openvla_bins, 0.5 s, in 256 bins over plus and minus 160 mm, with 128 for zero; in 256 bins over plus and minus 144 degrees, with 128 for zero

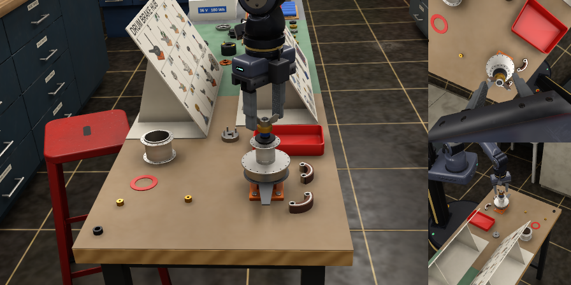R 91 -46 943, 5 88 47, 76 -34 56, 57. Camera 573, -7 -87 -48

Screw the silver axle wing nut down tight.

128 129 129 125 81 103 131
